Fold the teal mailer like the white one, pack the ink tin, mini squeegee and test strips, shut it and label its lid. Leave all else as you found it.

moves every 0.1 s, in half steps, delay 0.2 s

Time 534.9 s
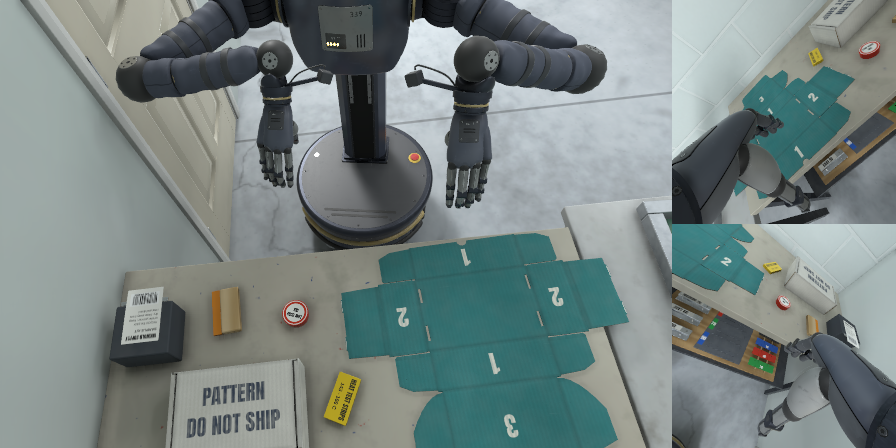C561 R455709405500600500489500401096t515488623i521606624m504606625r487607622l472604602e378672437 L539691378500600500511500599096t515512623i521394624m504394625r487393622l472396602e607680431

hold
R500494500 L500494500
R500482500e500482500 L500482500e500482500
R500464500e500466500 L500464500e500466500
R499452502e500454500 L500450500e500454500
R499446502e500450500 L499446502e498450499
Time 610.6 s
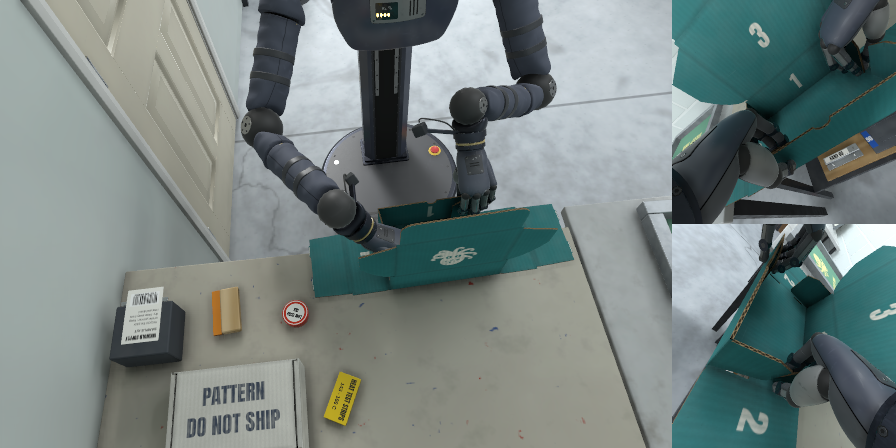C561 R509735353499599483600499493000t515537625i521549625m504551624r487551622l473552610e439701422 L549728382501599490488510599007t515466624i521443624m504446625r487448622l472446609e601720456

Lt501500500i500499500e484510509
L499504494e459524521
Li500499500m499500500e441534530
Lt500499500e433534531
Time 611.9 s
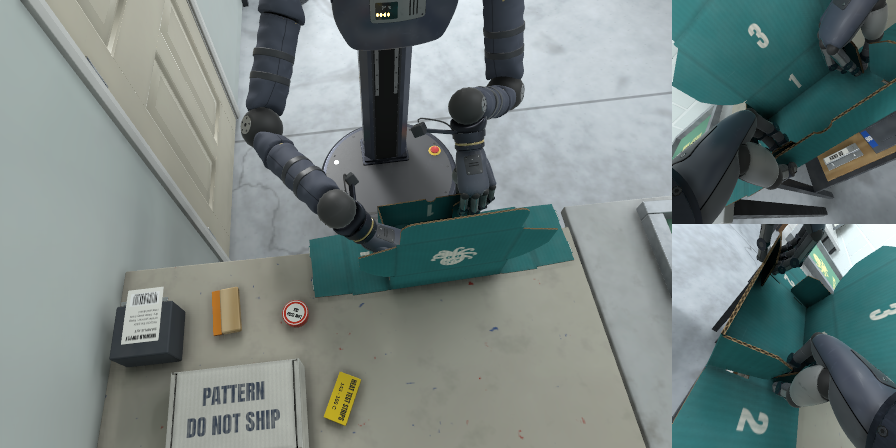C561 R509735353499599483600499493000t515537625i521549625m504551624r487551622l473552610e439700422 L549727382501599490488510599012t515469625i521441625m504445625r487448622l472446609e586728463

R494544508469500506500 L492506519500502500500t500502500i500499500m500499500r500499500l500499500e523500509
R494544505469500506500 L495504494500502500500t500504500i500497500m500498500r500497500l500497500
R494546505469500506500 L496502481500502500500t500504500i500496500m500497500r500496500l500496500e508494488
R492546504469500506500 L496502478500502500500t500505500i500494500m500493500r500493500l500493500e510492485
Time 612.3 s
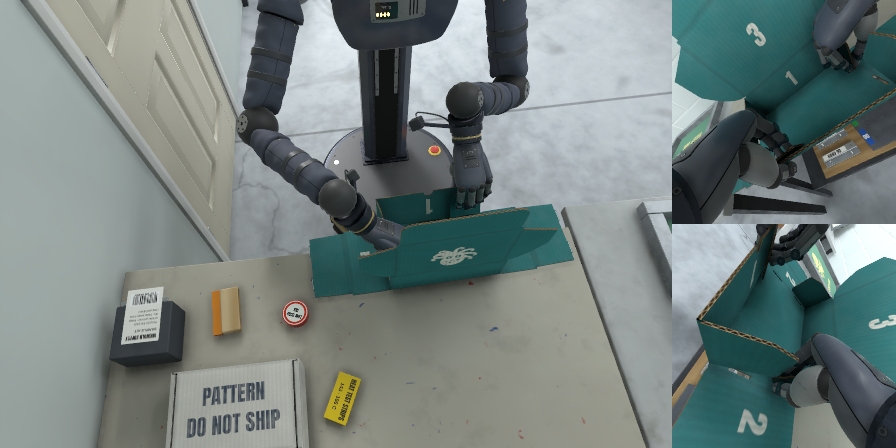C561 R509735354499594465600499493000t514536625i521547624m504550624r487550622l473551609e434705427 L548728386501599489489511599014t515470625i521440625m504443626r487447622l473445609e589728465

R492546504470500509500 L497502479500502500500t501512499i500487500m500483500r500481500l500483500e509492487
R492548504470500509500 L497500479500502500500t501522499i500478500m500479500r500478500l499479501
R491548503471500507500 L496502481500502500500t501528498i500471499m500477500r500475500l499476500
R491548503471500507500 L495502479500504500500t500514500i500484500m500484500l500482499
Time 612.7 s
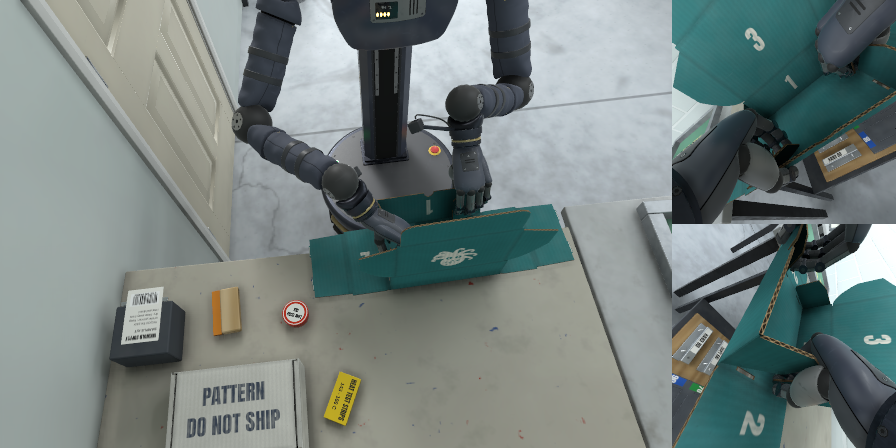C561 R509735354497582443600499493000t514535625i520547624m504550624r488550622l473551609e429709434 L547728383501599488490512599035t515480625i521429625m503431626r487433622l472432609e591726462

R491550503481498506500 L495502479t500502500i500496500r500489499
L496500478500502500500
L496500478497502501500t500492501i500503500m501503499r500503500l501504500
R489554498 L496500478t502484501i500506500m501506499
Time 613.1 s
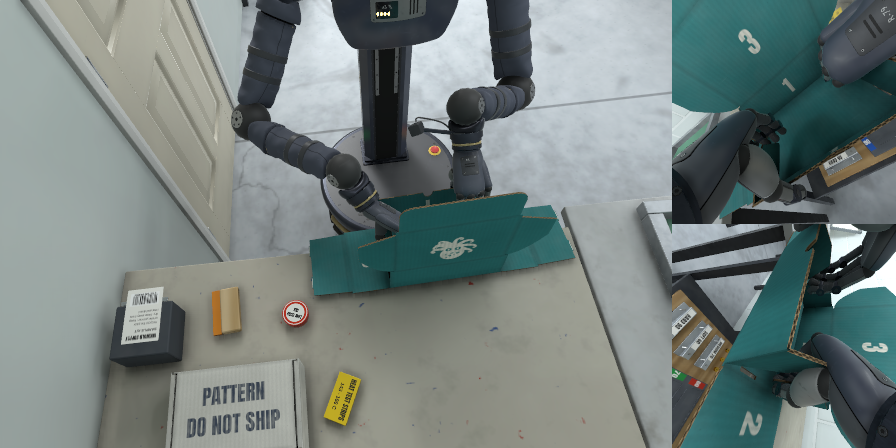C561 R510734355496573432600499493000t514535625i520547624m504550624r488549622l473551609e428711437 L546727381501599488493512599075t514500624i521409626m503412626r487412622l472410609e590725460

R491554499493498503500 L495496479496502499500t503478500i500508500m500507499
L494490481488502499500t503482501i500505501m500504500
L496480485479500498500t502489500i500503500m500504500l500504500
L497472491474500499500t502497500i500499500m500502500
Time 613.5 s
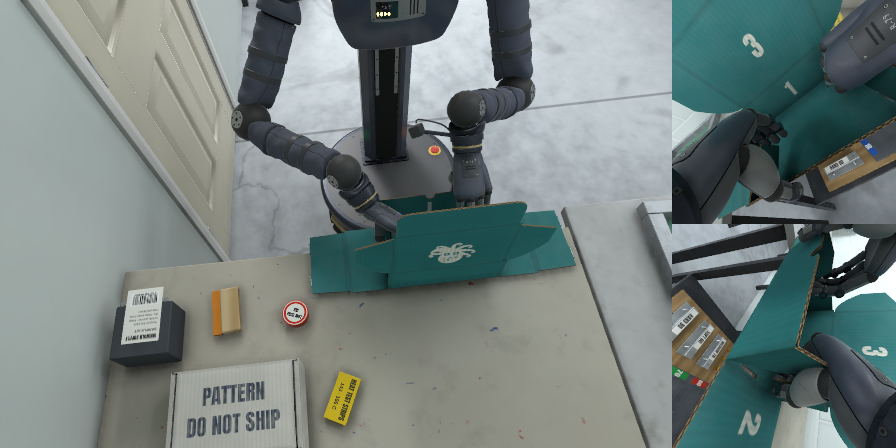C561 R509734354495573432600500492000t515534626i520546624m504550623r488548621l473551609e429711437 L546726378501599485494515599062t513493624i521415626m504417625r487415622l473414609e590725459

L499470487477500499500t502499500i500498499m500500501
L501474481481498499500t502500500i500497500
L501484484488498499500t501498500i500497500
L503494492497500501500t500497500m500499500
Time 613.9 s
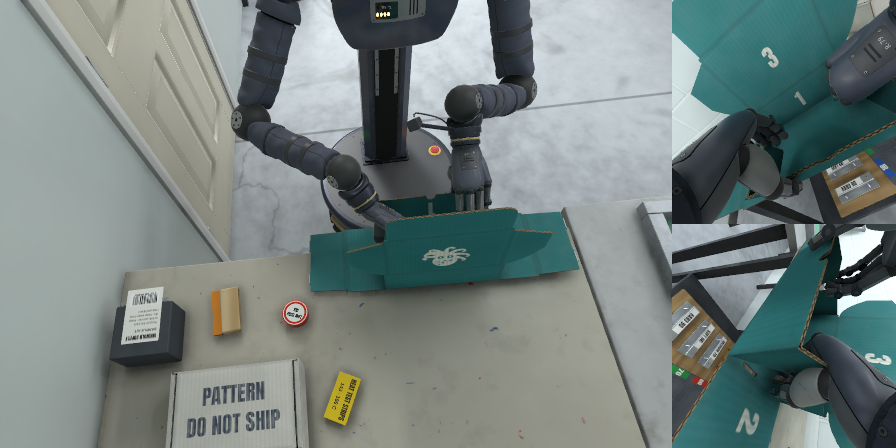C561 R509734354494574433600500492000t515534626i520546624m504549623r488547621l473551609e428711436 L546720376502595468495532595061t515494625i521416625m504419625r487416622l473418609e592726462

L512496511509504501500
L526492530517508504500i500499500
L551488535520516506500t500497500i500498500m500493500r500495500l499491500
L574488534522524507500i500498500
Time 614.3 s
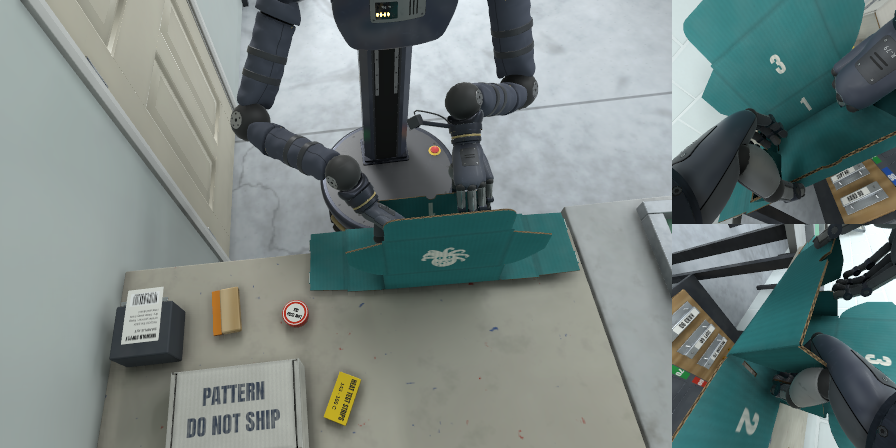C561 R509734354495574433600500492000t515534626i520546624m504549623r488547621l473551609e428711436 L546719377501594467496533594066t515498624i521414626m504418626r487416622l473418609e594726462

L587488533522526510500
L585490532519526511500
L581500531513528513500
L572514530505528518500
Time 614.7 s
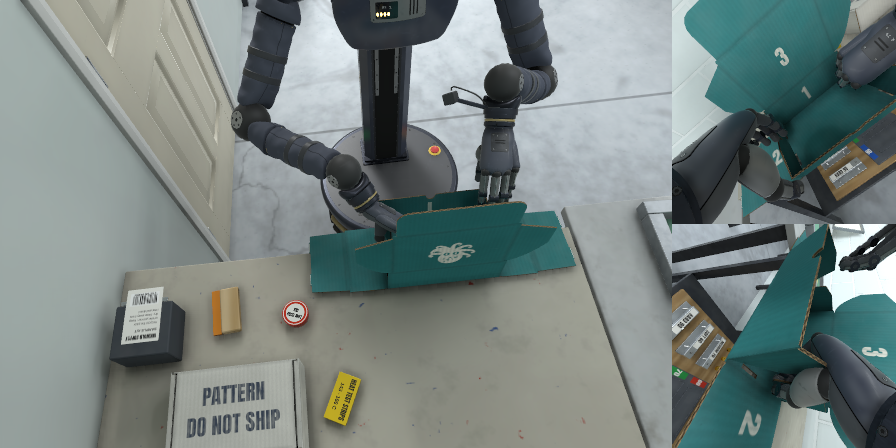C561 R509734355495573432600500493000t515534626i520546624m504549623r488548621l473551609e428711437 L562715387490598482510519598068t515494624i521412626m504412626r487411622l472409609e611721469

L552532526494522520500
L536546522484516520500
L526556518478514521500
L524558514478514521500
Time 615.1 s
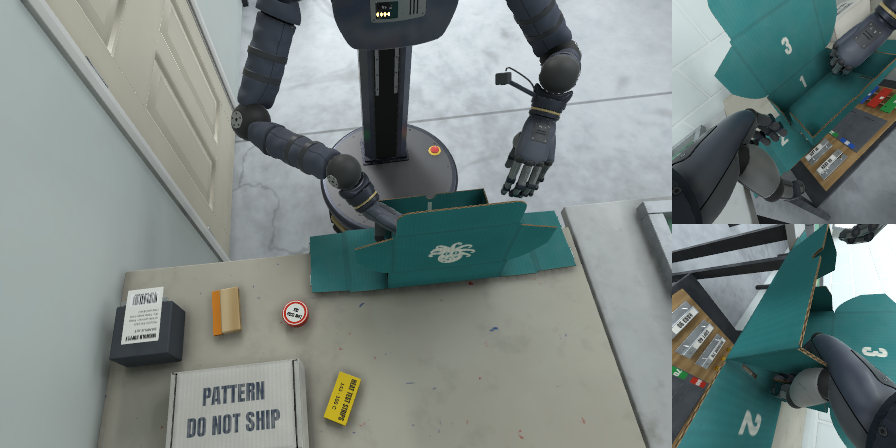C561 R509734355495573432600500493000t515534626i520546624m504549623r488548621l473551609e428711437 L575719394475596484526522594068t515495624i521412626m504411625r487411622l472409609e622719489

L524558514478514521500
L526556515477514523500
L526558515477512523500
L524554511479510520500
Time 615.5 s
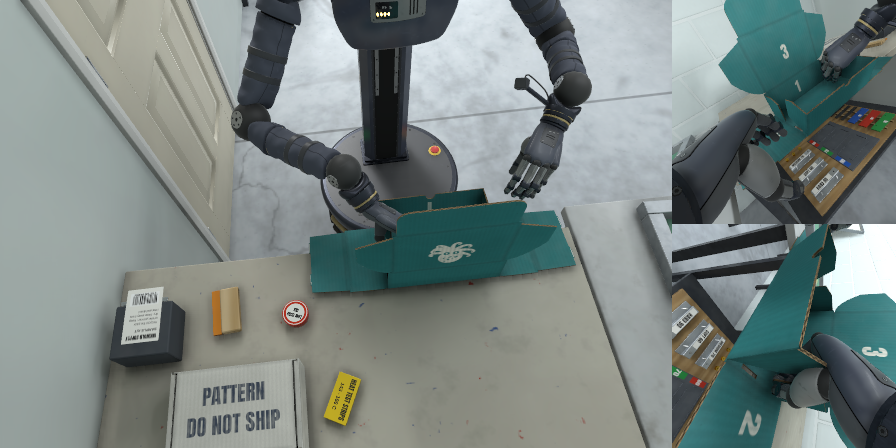C561 R509734355495573432600500493000t515534626i520546624m504549623r488548621l473551609e428711437 L580729399458587472530542586068t515495624i521412626m504411625r487411622l472409609e622718508

L514534505487506513500
hold
L499504494500502500500
hold
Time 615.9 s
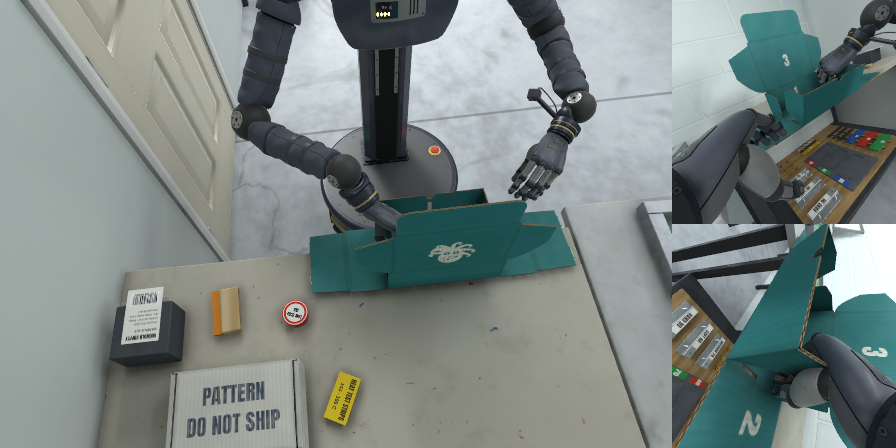C561 R509734355495573432600500493000t515534626i520546624m504549623r488548621l473551609e428711437 L584737401447577464529556578068t515495624i521412626m504411625r487411622l472409609e617720514

hold
R491552496510498500500 L479482488498486492500
R492550494523498499500 L459462482497474483500
R490546493527500499500 L450448481494468481500e461522507
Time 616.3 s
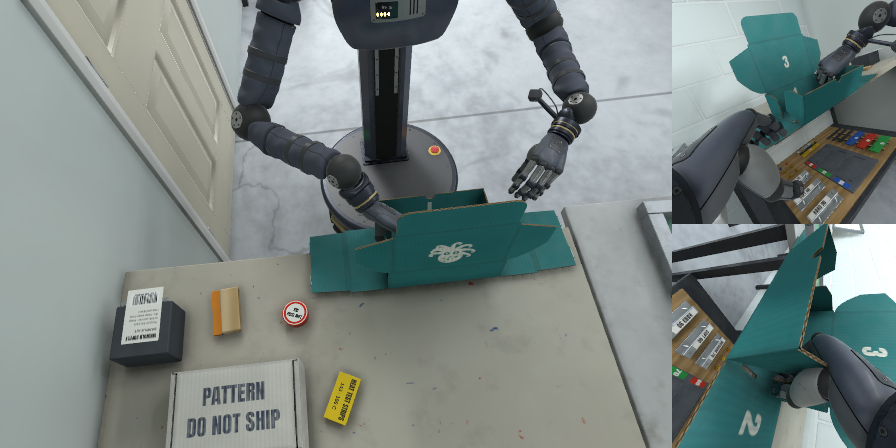C561 R509734355495574432600500493000t514534626i520547624m504549623r488548621l473551609e429710436 L584737401447577464529556578068t515495624i521412626m504411625r487411622l472409609e618719514

R489542495530500499500 L449448482492468483500e413550496
R490542493534500499500 L449452479495466482500
R492542494536500500500 L446456476496466481500
R492542494538498502500 L437464472498468482500e376542461
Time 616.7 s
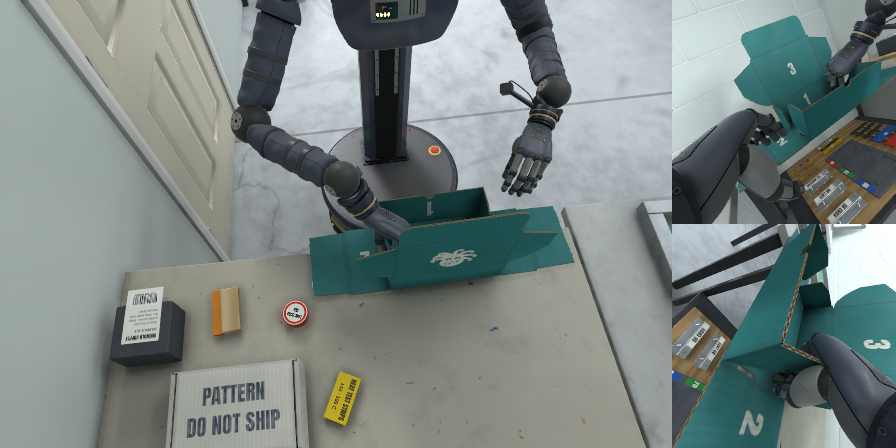C561 R509735354497586449600499493000t515535625i520547624m504550624r488549621l473551609e431706430 L574726398467581451518557581068t515495624i521412626m504411625r487411622l472409609e602728514

R492542494540498501500 L424474470499470484500e400526456
R492540494540500501500 L416482467500474486500e416518452
R493540495538500502500 L414488466502478487500e428512446
R494540498525498503500 L430498457507482490500e457506432
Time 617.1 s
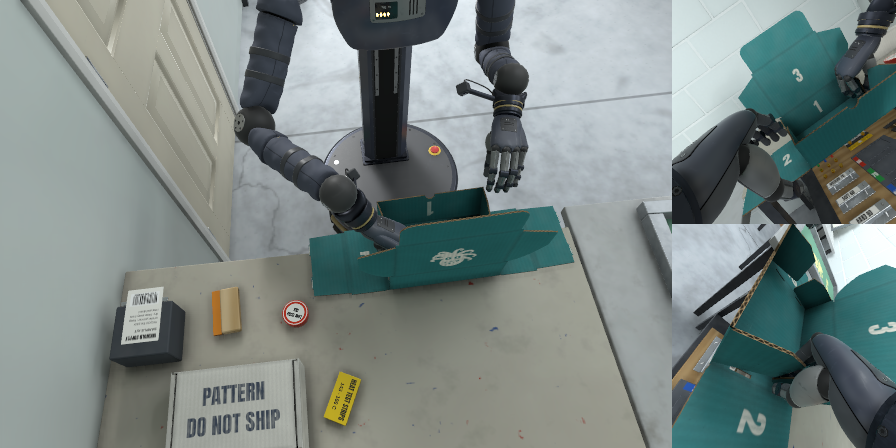C561 R509735354499596471600499493000t514536625i520548625m504550624r488549622l473551609e436702424 L560719393489582444506557582068t515495624i521412626m504411625r487411622l472409609e579735504

L448506448512488493500e484502417
L471510444515494496500e505496411
L486510447517496500500e517492415
L496508453517498500500e527488422
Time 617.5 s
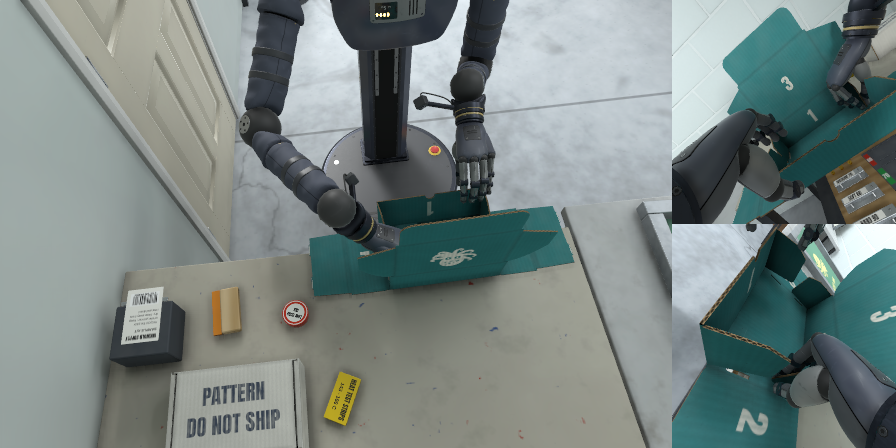C561 R509735353499598483600499493000t513536625i520549625m504550624r488550622l473551609e438700421 L547718384500586448500552586068t515495624i521412626m504411625r487411622l472409609e573735488

L499504458517500500500e531484427
L503502461516500501500e531480429
L503502461514500500500e528480437
L502502472510500500500e518486459
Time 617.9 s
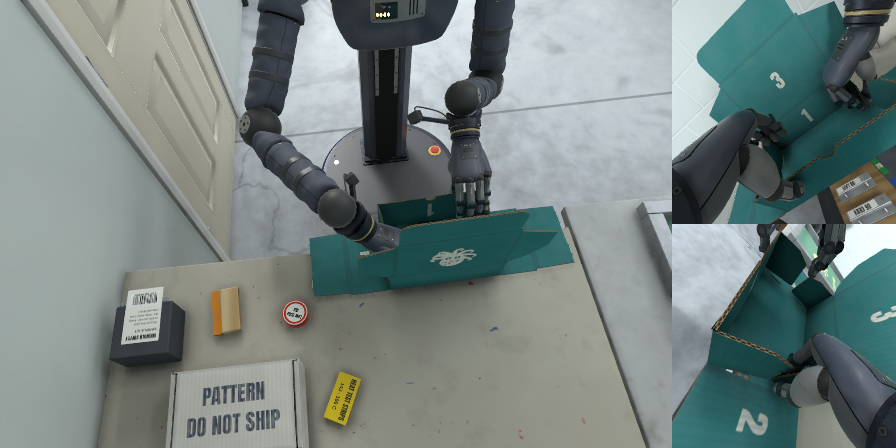C561 R509735353499598483600499493000t513536625i520549625m504550624r488550622l473551609e438700421 L546719376501591459499541591069t515496624i521412626m504411625r487411622l472409609e579732472

Lt501498501
hold
Lt501496501
Lt501496500
